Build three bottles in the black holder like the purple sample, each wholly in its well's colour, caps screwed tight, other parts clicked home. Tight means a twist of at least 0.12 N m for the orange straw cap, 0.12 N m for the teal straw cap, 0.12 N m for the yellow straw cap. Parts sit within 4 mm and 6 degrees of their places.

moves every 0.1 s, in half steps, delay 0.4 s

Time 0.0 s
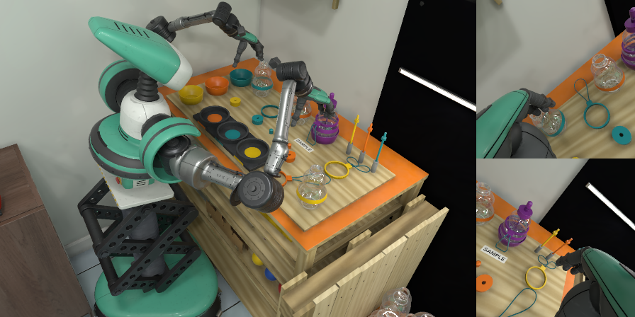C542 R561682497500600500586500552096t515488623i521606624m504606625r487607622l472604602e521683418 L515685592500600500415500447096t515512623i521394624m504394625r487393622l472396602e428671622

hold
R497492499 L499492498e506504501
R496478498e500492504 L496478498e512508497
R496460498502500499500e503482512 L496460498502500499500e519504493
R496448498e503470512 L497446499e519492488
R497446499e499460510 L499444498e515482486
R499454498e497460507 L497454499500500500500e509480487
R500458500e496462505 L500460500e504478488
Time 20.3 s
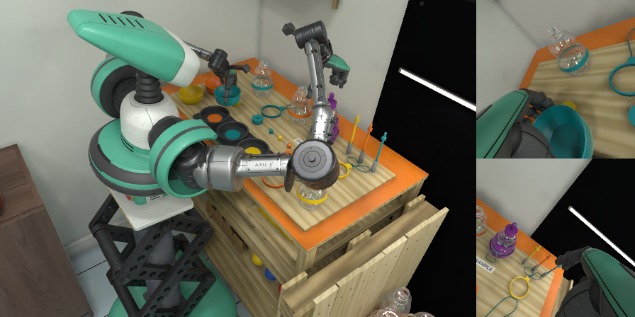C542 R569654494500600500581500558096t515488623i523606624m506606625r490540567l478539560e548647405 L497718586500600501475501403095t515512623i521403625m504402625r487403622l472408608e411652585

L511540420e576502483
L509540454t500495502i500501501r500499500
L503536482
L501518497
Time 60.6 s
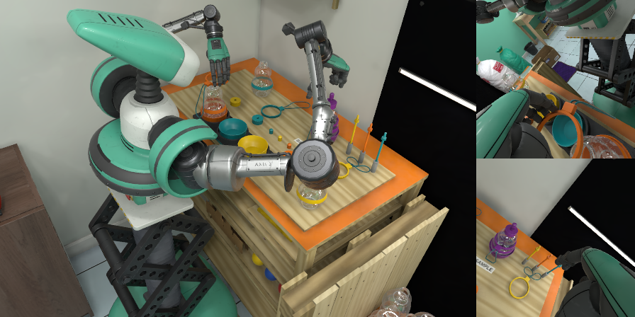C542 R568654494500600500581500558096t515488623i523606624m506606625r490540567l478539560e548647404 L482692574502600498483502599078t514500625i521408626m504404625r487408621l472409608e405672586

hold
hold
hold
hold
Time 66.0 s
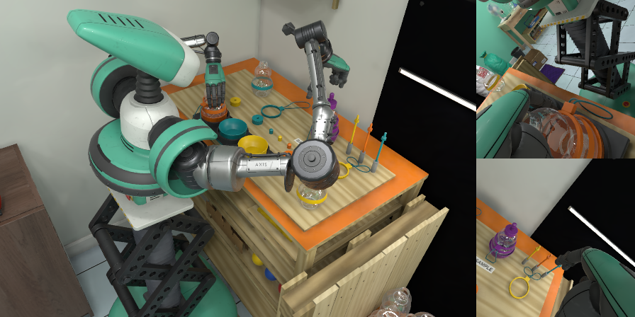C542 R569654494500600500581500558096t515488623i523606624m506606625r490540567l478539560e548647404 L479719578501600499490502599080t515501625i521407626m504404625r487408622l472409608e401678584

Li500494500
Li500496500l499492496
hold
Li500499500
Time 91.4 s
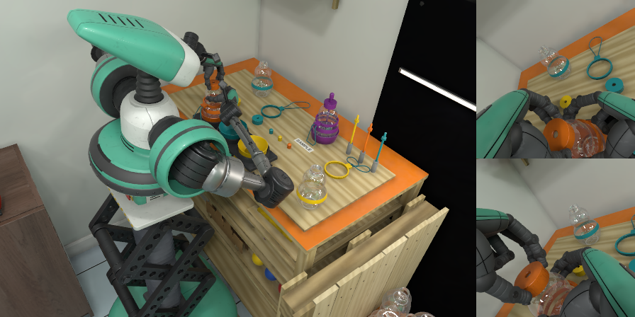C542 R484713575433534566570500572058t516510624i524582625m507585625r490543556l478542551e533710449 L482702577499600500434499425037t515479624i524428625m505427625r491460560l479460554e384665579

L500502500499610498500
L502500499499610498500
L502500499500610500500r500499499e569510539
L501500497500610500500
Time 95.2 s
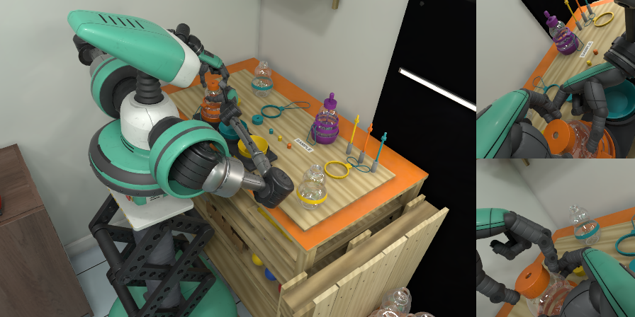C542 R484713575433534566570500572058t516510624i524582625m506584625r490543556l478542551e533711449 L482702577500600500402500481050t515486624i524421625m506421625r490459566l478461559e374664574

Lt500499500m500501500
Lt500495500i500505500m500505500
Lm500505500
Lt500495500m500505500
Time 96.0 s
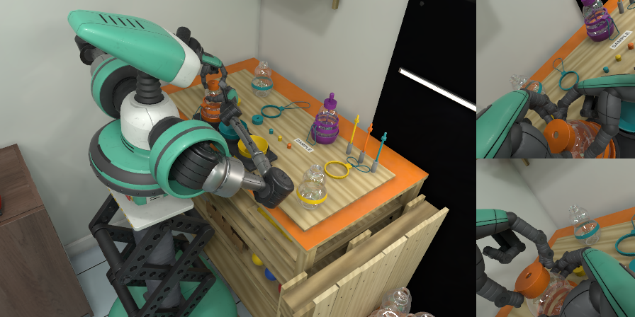C542 R484713575433534566570500572058t516510624i524582625m506584625r490543556l478542551e533711449 L482702577500600500410500456044t515483624i524424625m506424625r490459566l478461560e376664575

Lt502476495i499508497m499512496r500500497l501500498
Lt502473493i498510497m499513496
Lt502475494r500500497l501500497
L500500500500510500500t502474494i499512498m500514496r500500497
L500502500500524500500t502474493i499512497l501500498
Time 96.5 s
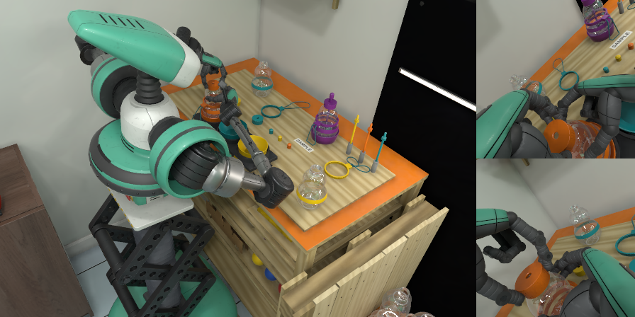C542 R484713575433534566570500572058t516510624i524582625m506584625r490543556l478542551e533711449 L482702577500600500410500457040t515482624i524428626m506426625r490459566l478461560e376664575

L499502498500550500500t502473493r499500497l500500498
L499502498500578500500i498513497m500515495l500500498
L499502498500596500500t502469491i498514497m500516495r500500497l500500498
Rt502536492i498480497m501484498 L500502500500602500500t502466489i498516496m500518494r500499497l500499498
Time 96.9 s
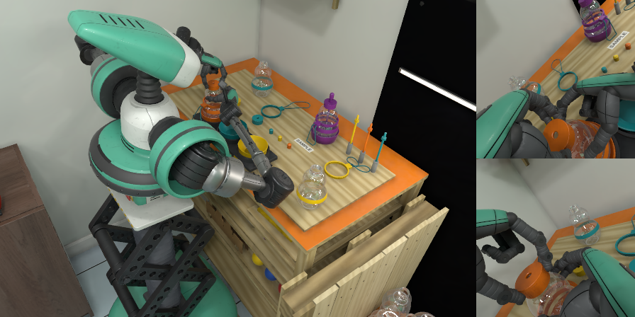C542 R484713575433534566570500572058t516510624i524582625m506584625r490543556l478542551e533711449 L482702577500600500408500461037t516480624i524428625m506427625r491459562l479461556e376664575

L500502500498604501500t501465488l500499498
L501502497498604501500e562508534
L501502497497604499500t498465488i499517495r500499499l500499499
R500500500500500500500 L500500500500492500500t494466488m500516494l500499499
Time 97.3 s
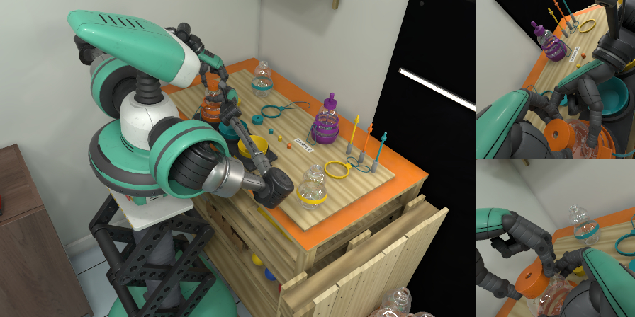C542 R484713575433534566570500571058t516510624i524582625m506584625r490543556l478542551e533711449 L482702577500600501401499513036t517480624i523428625m506428625r490460559l479461554e375664575

Lt489467488r500499499
R496498498
hold
hold
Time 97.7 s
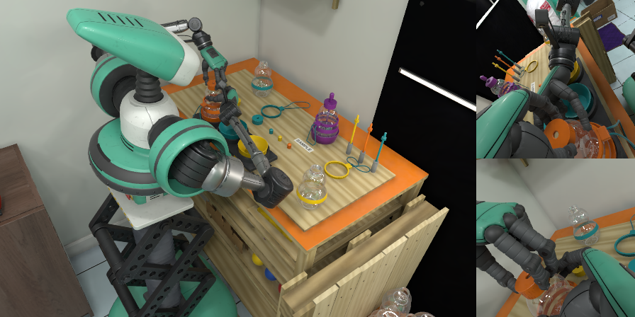C542 R485713575433534566570500571058t516510624i524582625m507584625r490543556l478542551e532710449 L482702577500600500427500568034t525478624i523429625m505429625r490459557l478459552e386666581

Lt495467488i498515496m501518493r499499500
hold
Rt500536492
L501498502502508499500
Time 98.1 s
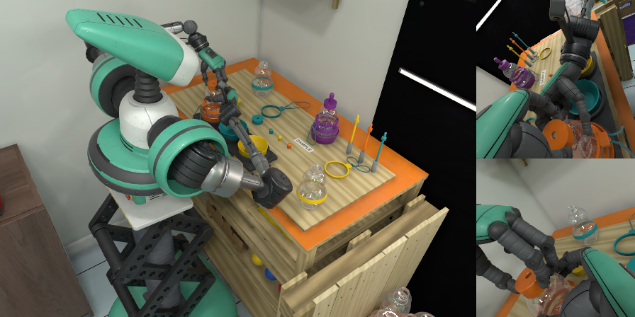C542 R485713575434534566571500571058t516510624i524582625m507585626r490543555l478542551e532711449 L481702577499600500414499552035t518478624i524430625m505427625r490458556l478459551e382665578

L501498502502518499500
L501498502500524500500t494467488m500518494
L500498500500526500500
R500500500500500500500 L499500498500492500500t491467488
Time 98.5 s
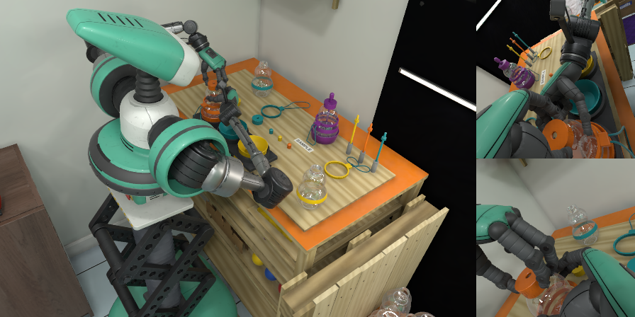C542 R485713575434534567571500570058t516510624i524582625m507585626r490543555l478542551e532711449 L481702577499600500414499552035t518479624i525430625m506427625r489457556l478459551e382665579

hold
hold
hold
hold
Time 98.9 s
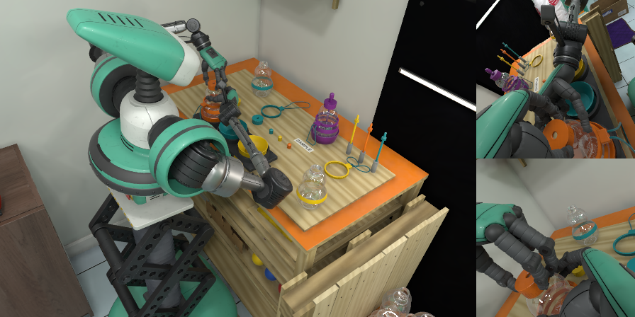C542 R485713575434534567571500570058t517510624i524582625m507584626r490543555l478542551e532711449 L482702577499600500422499563035t520478624i524429625m505428625r489457556l478459551e384665580

R502498499t499520498i499489499m500491499 L501498502t495482495i499508498m501511497
Rt500502500i500499500m500499500 Lt499498500i500501500m500501500
Rt500499500i500501500m500501500 L500498500t500501500i500499500m500499500
Ri500502500m500502500 Lt499501500i500499500m500498500
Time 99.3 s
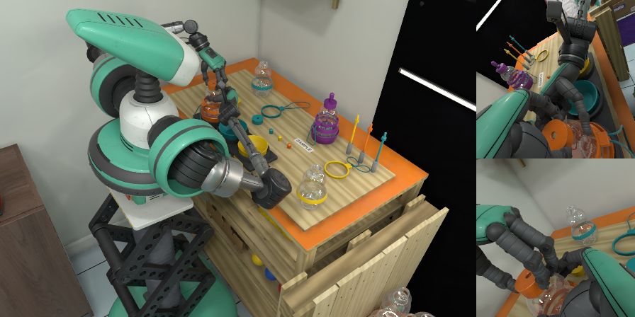C542 R485713575435534568572501569058t517510624i524582625m507584626r490543555l478542551e531711449 L481702577499600500417499555035t517478624i524430625m505427625r489457556l478459551e382665579

R501500497t500499500i500502500m500502500 Lt499501500i500498500m500498500
Rt500499500i500502500m500502500 L502496499t499502500i500498500m500498500
Rt499493499i500507500m500507500r500499502l500499501 L500482500t498508500i500492500m500493500r500501502l500501502
Rt499489499i499513500m500513499r500498506l501498505 L501468502t498512500i499488500m501490500r500500504l500501503
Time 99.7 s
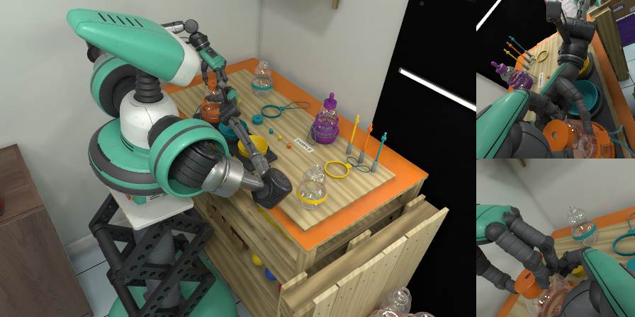C542 R485713575434534567572501570063t517507625i524584625m507586626r490543555l478542551e531711449 L481702577499600500417499556039t518481624i525428625m505425626r489457556l478459551e383665579

Rt499487500i499515500m500516499r500499504l500499503 L513458513500496500500t498508500i499491500m501493500r500501503l501503504
R502496499t499487499m500512500r500497504l501499505 L528458530500490500500r501503504l501501505
R507486496i500506499m500506500r500499505l500499504 L551472555500480500500i500499500r501502504
R512470490m500501500 L568488575500472500500r500501503l500499503
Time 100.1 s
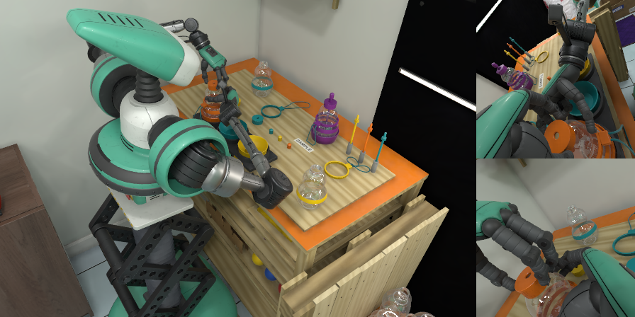C542 R485713575434534567571501570074t516502624i524590625m507592626r490542557l478541552e532711448 L482700577499600500417499556050t517486624i525422625m505420626r490458557l478459552e383665579

R521452480t500499500r500501503l500500502 L578500586500468500500r500500502l500500502
R531438474500498500500 L580504589502468499500r500500502
R547426466500490500500l501500501e559428470 L579506588502468499500r500500502e578500515
R563426461500482500500e572396457 L578506586502468499500e578496512
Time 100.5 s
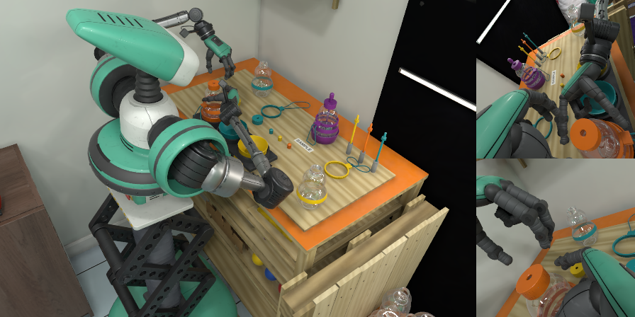C542 R486712574434534567571500570096t515488623i523604625m507607625r490540564l478539558e532710448 L489693585499600500412500548062t515492624i524415625m506415626r490460563l478461558e389665582

R577444461500478500500 L573506579502470499500e575494507
R582466465500478500500 L566506572502474499500
R575484472500480500500 L555506562503478501500
R561490481500486500500 L539504547503482501500
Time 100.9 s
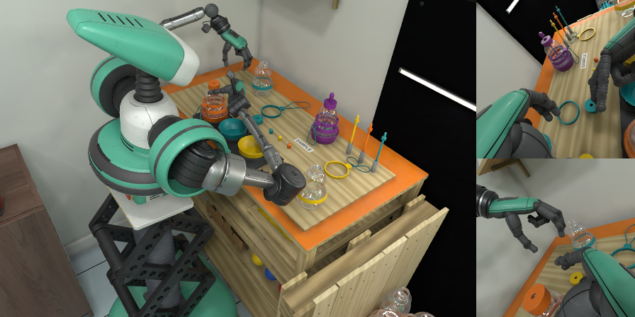C542 R491701569433534565570501572096t515487623i524605625m507606625r490540565l479540559e540702444 L502694601499600499405500530062t515492624i524415625m506415626r490460565l478461559e405667586

R549500488500492500500 L528504534502486499500
R540504492500494500500 L524502530502490499500
R537504491500492500500e497542483 L524502527502490499500
R537504488500490500500 L526502526502490499500
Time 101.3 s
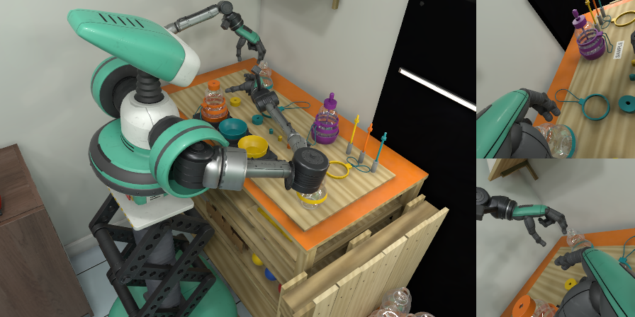C542 R508693561423534554558501582096t515487623i524605625m507606625r490540566l479539559e551679434 L517695616499600499401499511062t515492624i524415625m506415626r490460565l478461559e420666587

R544504487500490500500 L530504533502488499500
R558512483500488500500 L540508545502484499500
R570512480500484500500 L546514551502482499500
R561510481501486502500 L536520539500488500500
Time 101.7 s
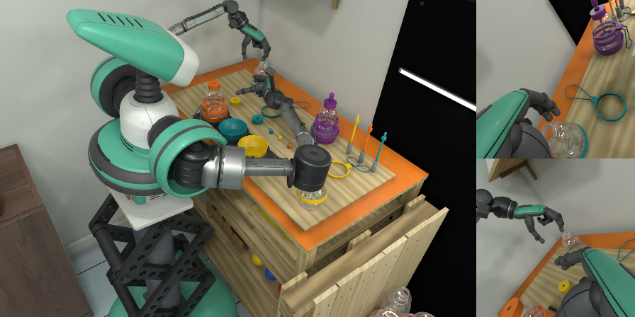C542 R516693559421534550553501585096t515487623i524605625m507606625r490541566l479539559e552674431 L522696623499600499400499503062t515492624i524415625m506415626r490460565l478461559e428666586

R539504487503490501500 L521520522
R516502495 L506512510
hold
hold
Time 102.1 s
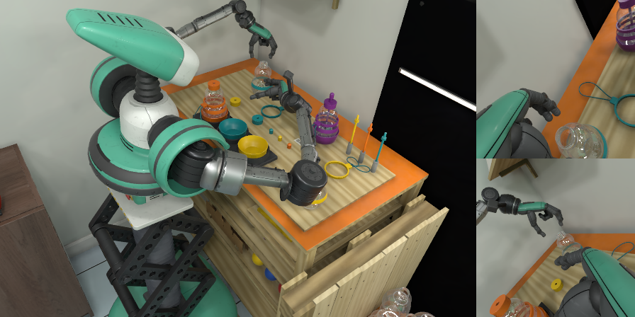C542 R526695556417535544547501588096t515487623i524605625m507606625r490541566l479539559e550686429 L529697630500600499400500494062t515492624i524415625m506415626r490460565l478461559e440664583

hold
L499516498502498499500t500498500i500502500m500501499
L499530498t500495500i500505500m500505499
L497536499500498500500t500495500i500505500m500505500
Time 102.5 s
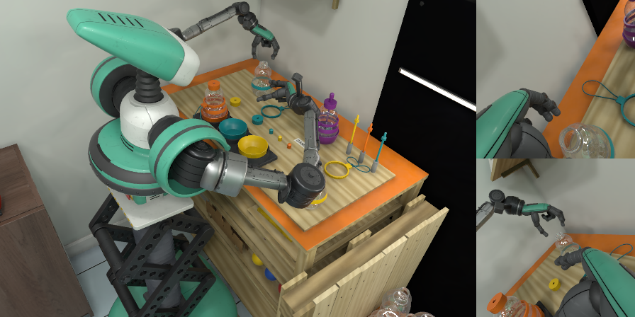C542 R531696554415534540543500590096t515487623i524605625m507606625r490541566l479539559e549689430 L532700633500600500400500492062t515492624i524415625m506415626r490460565l478461559e446664580

L498530501t500495500i500505500m500505500
L500524500t500496500i500505500m500505500
L502518499t499496500i500505500m500505500
Lt499496500i500505500m500505500
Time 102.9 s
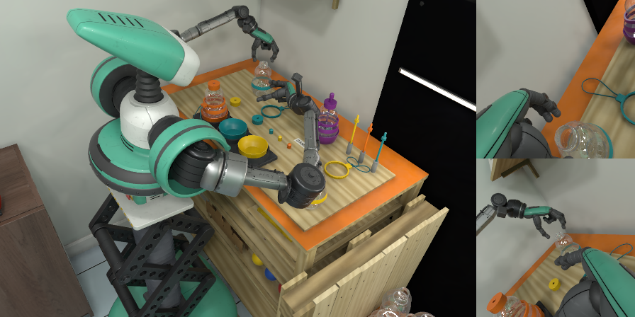C542 R531696554415534540543500590096t515487623i524605625m507606625r490541566l479539559e549689430 L531704633500600500400500491055t515489624i524419625m506418625r490460565l478461559e444666581

L499502498t500496500i500505500m500505500
Lt500496500i500505500m501505500
Lt500496500i500504500m501504500
Lt500496500i500504500m500505500
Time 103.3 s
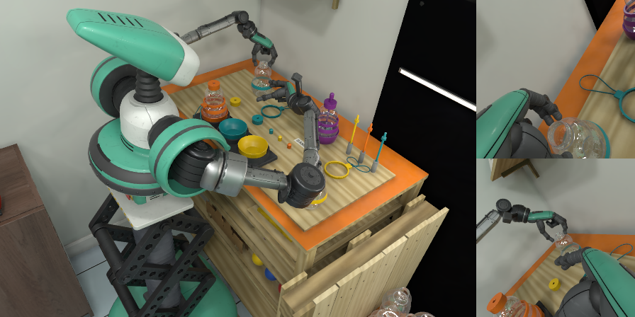C542 R531696554415534540543500590096t515487623i524605625m507606625r490541566l479539559e549689430 L531709633500600500400500491044t515484624i524425625m506424625r490460565l478461559e443668581

Lt500496500i500504500m500505500
Lt500501500i500505500m500505500
Lt501487497i499505498m500504498r500500499l501500499
Lt502473492i498510497m499509496r500500497l501500497
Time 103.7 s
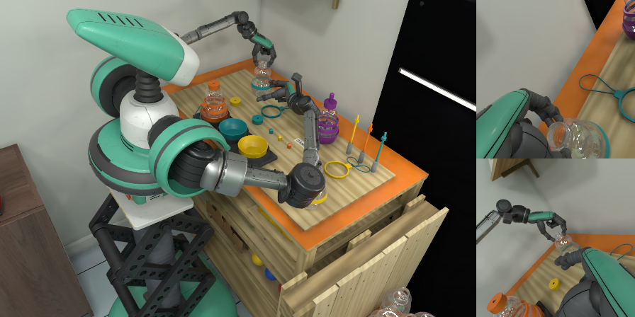C542 R531696554415534540543500590096t515487623i524605625m507606625r490541566l479539559e549689430 L531709633500600500400500491034t515479624i524431625m507430625r490460565l478461559e443669581

Lt504463486i498514495m499514493
Lt504466488i498516495r500500497l501500497
Lt503466488i498518494m499517493r500500497
Lt503467488l500499498
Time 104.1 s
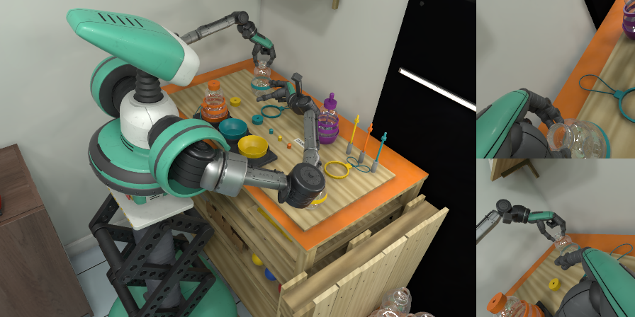C542 R531696554415534540543500590096t515487623i524605625m507606625r490541566l479539559e549689430 L531709633500600500400500491030t515478624i524433625m507433625r490460565l479461559e443669581

Lr500500497l500500498
Lt503473492i498513496m500513495l500500498
L499490498t503476493i498512497m501512496r500499497l500499498
L498474494l500499498
